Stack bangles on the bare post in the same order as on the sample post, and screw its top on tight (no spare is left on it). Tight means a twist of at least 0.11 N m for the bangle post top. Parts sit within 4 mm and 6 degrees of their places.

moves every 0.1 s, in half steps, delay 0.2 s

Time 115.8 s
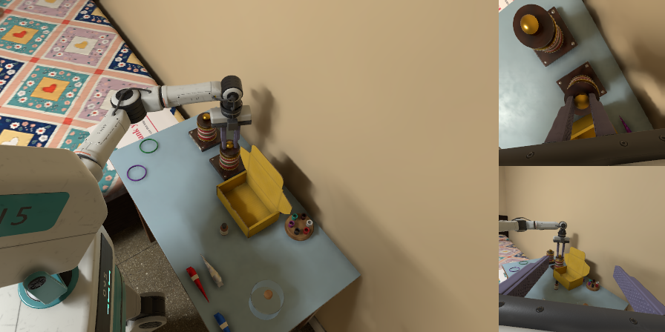C554 R508686280519507598598500481128e463750213 L500749449500600500600500509029e427690436

L501500502500604500500
L501500502500604500500
L500500500500602500500
L500500500500602500500
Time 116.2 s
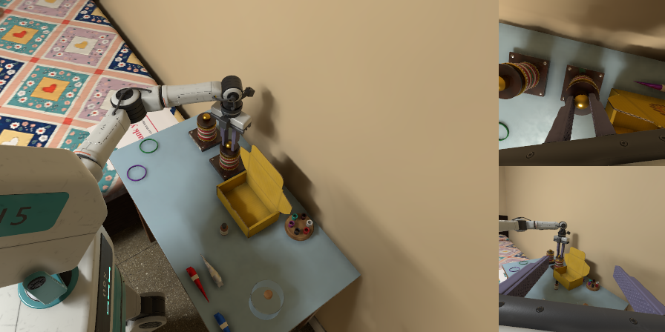C554 R508686280519507598598500481128e463750213 L500749449500600500576500436029e427690436

L500500500500602500500
L501500502499602498500
L500500500499604498500e497494502
L500500500500604500500
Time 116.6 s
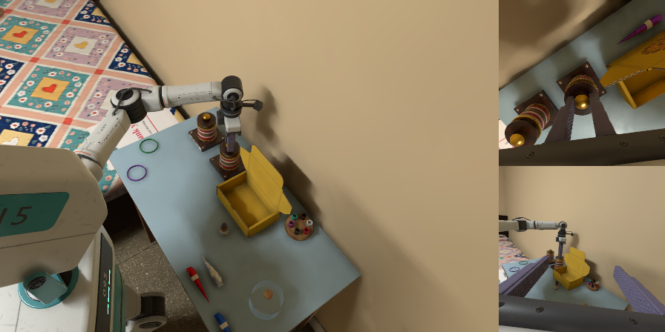C554 R508686280519507598598500481128e463750213 L500749449500600500509500400029e427690436

L500500500500602500500
L500500500500602500500
L500500500500602500500
L500500500500604500500
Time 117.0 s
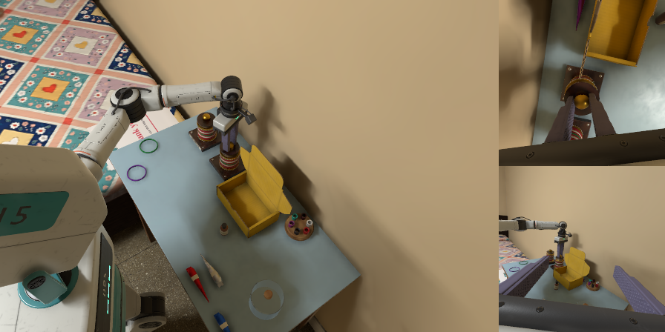C554 R508686280519507598598500481128e463749213 L500749449500600500436500423029e426689436

L500500500500604500500
L500500500500602500500
L500500500500602500500
L500500500500602500500
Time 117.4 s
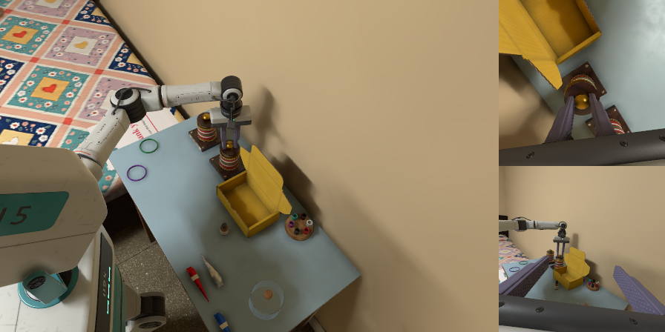C554 R508686280519507598598500481128e463749213 L500749449500600500400500492029e426690436

Re502500499 L500500500500602500500e500492500
L500500500500594500500
L500500500500580500500
L500500500500554500500
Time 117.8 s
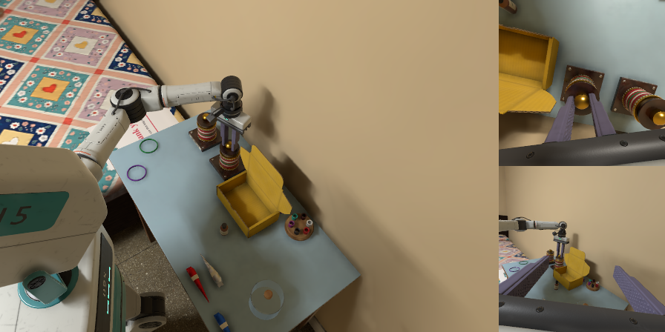C554 R508686280519507598598500481128e463749213 L500749449500600500423500564029e426689437

L500500500500524500500
hold
hold
L500500500500500500510
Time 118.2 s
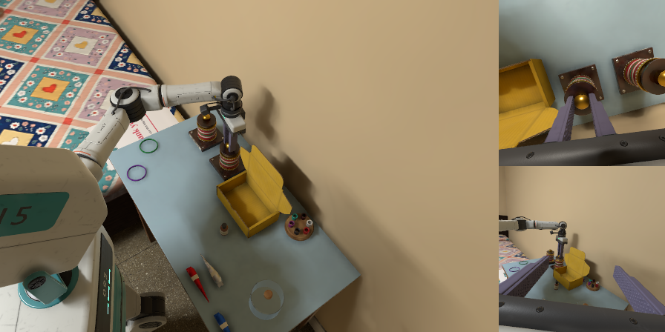C554 R508686280519507598598500481128e463749213 L500749449500600500456500590029e426689437

hold
hold
hold
L500500500500498500500
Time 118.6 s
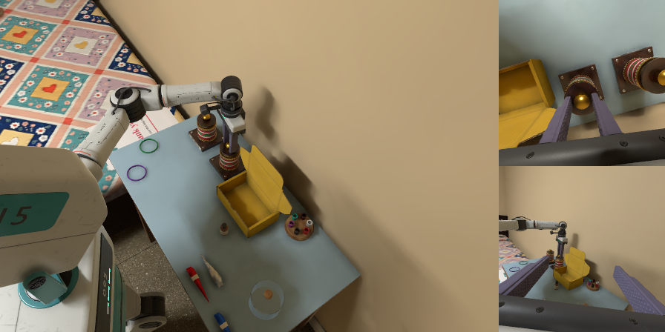C554 R508686280519507598598500481128e463749213 L500749449500600500456500590039e426689437

L500500500500484500500
L500500500500466500500
L500500500500436500500
L500500500500408500500
L500500500500396500500
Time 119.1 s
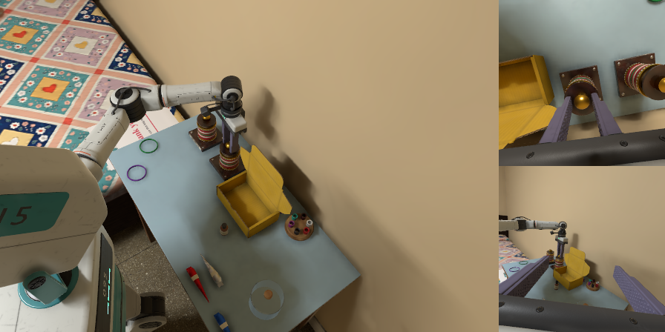C554 R508686280519507598598500481128e463750213 L500749449500600500445500583039e426689437

L500500500500394500500
L500500500500394500500
L500500500500394500500
L500500500500394500500e498496501
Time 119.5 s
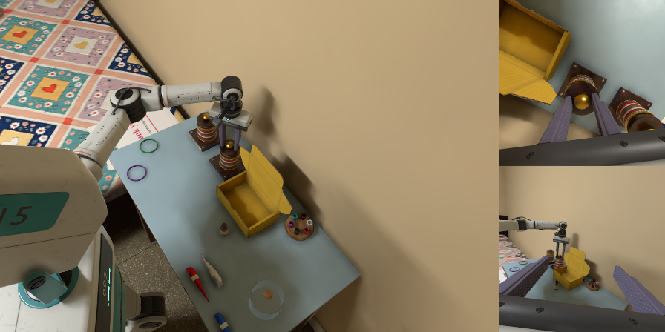C554 R508686280519507598598500481128e463750213 L500749449500600500403500524039e427689436

L500500500500394500500
L500500500500394500500
L500500500500396500500
L500500500500396500500
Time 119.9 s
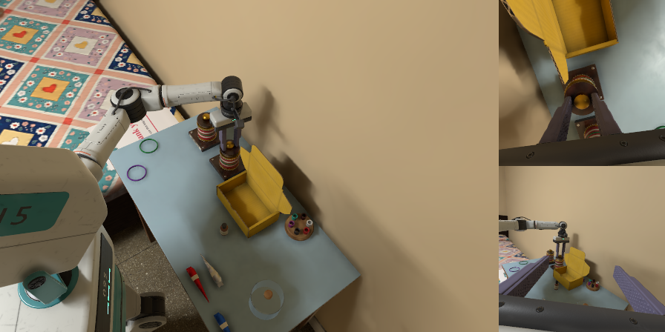C554 R508686280519507598598500481128e463749213 L500749450500600500416500446039e427689436

L500500500500394500500
L500500500500394500500
L500500500502394499500
L500500500502394499500e495494503
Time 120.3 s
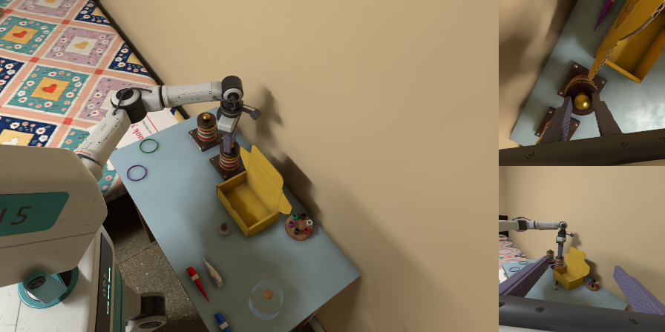C554 R508686280519507598598500481128e463749213 L500749449499600500481500402039e427690436

L498500501500394500500
L500498500500394500500
L500500500500394500500
L500500500500396500500
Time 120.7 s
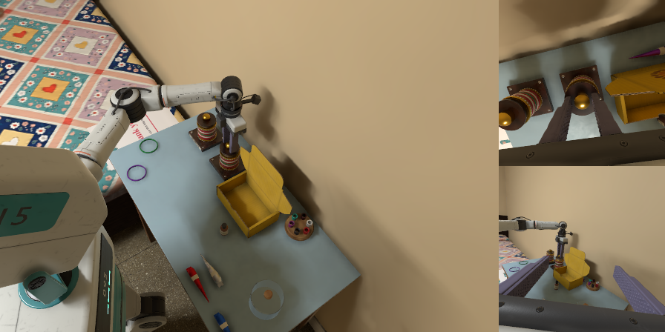C554 R508686280519507598598500481128e463750213 L500749450500600500558500418039e427689436

L500500500500396500500
L500502500500394500500
L500500500500394500500
L500500500500394500500
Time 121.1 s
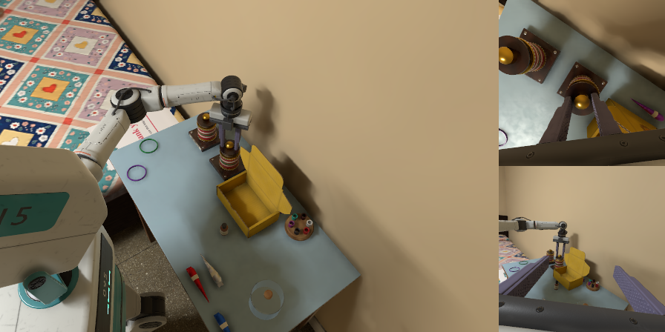C554 R508686280519507598598500481128e463750213 L500749450500600500599500485039e427690436

L500500500500398500500e498496501
L500500500500412500500
L500500500500430500500
L500500500500460500500
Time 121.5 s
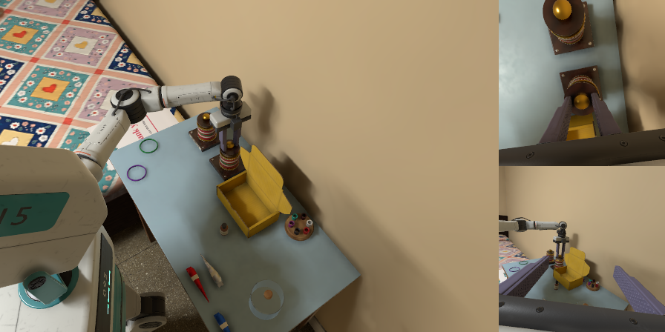C554 R508686280519507598598500481128e463750213 L500749449500600500580500560039e427690436

hold
hold
L500500500500500500484
hold
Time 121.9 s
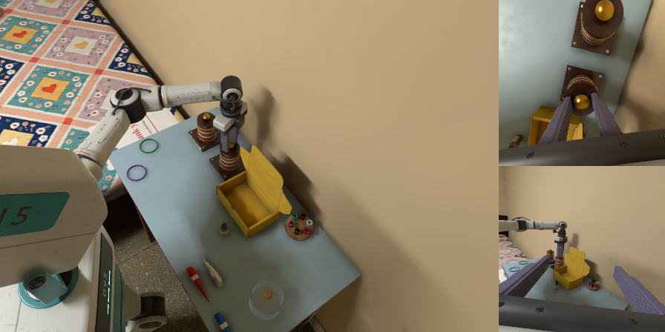C554 R508686280519507598598500481128e463750213 L500749450500600500556500583039e426690437

hold
hold
L500500500500506500500
L500500500500530500500
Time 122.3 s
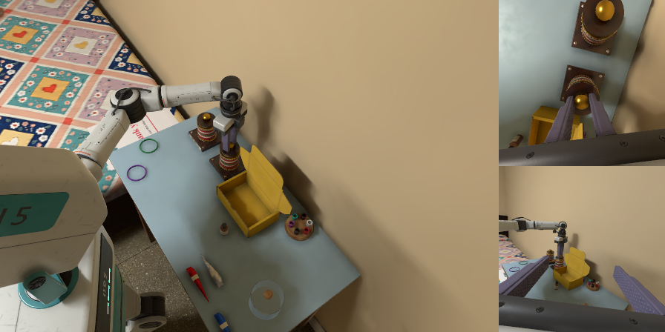C554 R508686280519507598598500481128e463750213 L500749449500600500555500583029e426690437

L500500500500560500492
L500500500500582500500
L500500500500596500500
L500500500500602500500
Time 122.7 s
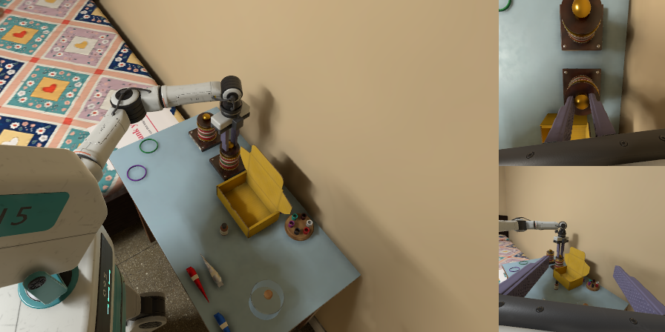C554 R508686280519507598598500481128e463750213 L500749449500600500579500562029e426690437

L500500500500602500500
L500500500500602500500
L500500500500604500500e498494501
L500500500500604500500
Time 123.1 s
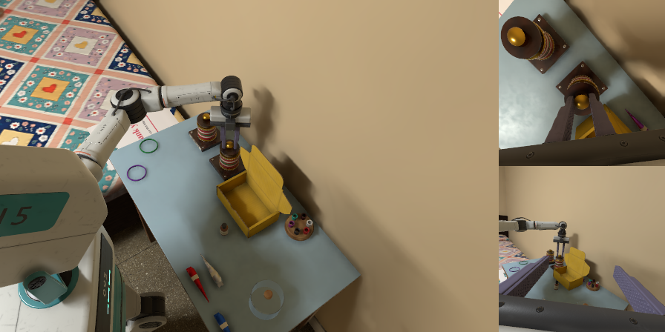C554 R508686280519507598598500481128e463750213 L500749449500600500599500490029e427690436

L500500500500602500500
L500500500500602500500
L500500500500604500500
L500500500500604500500
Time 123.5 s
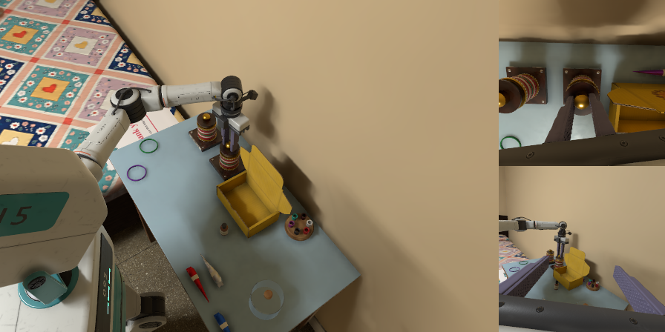C554 R508686280519507598598500481128e463749213 L500749449500600500563500422029e427689436

L500500500500602500500
L500500500500602500500
L500500500500604500500
L500500500500604500500
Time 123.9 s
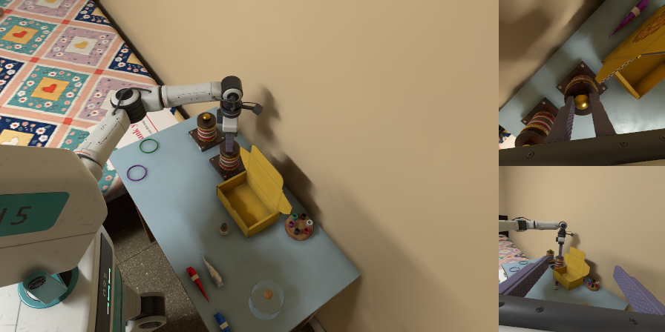C554 R508686280519507598598500481128e463750213 L500749449500600500489500401029e427690436

L500500500500602500500e498494501
L500500500500602500500
L500500500500604500500
L500500500500604500500
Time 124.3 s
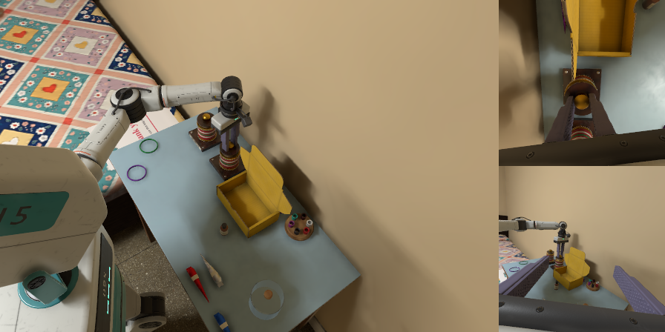C554 R508686280519507598598500481128e463749213 L500749449500600500422500438029e427689436

L500500500500602500500
L500500500500602500500
L500500500500604500500
L500500500500604500500
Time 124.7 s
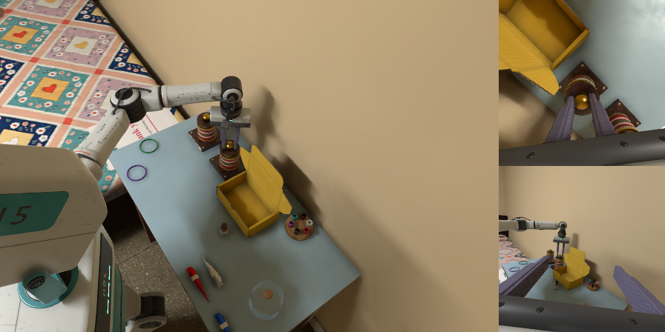C554 R508686280519507598598500481128e463749213 L500749449500600500401500511029e426689437

L500500500500600500500
L500500500500586500500
L500500500500568500500e499494503
L500500500500538500500
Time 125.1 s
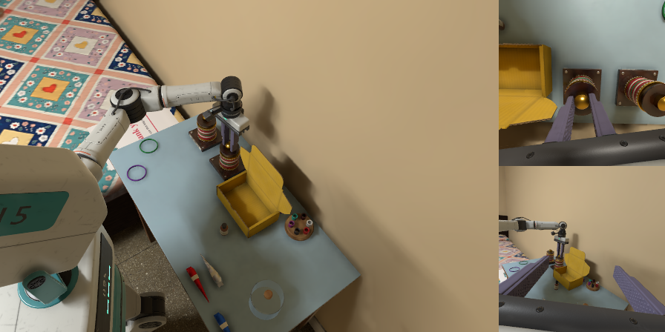C554 R508686280519507598598500481128e463749213 L500749449500600500436500577029e426690437

L500500500500512500500
hold
hold
L500500500500500500510
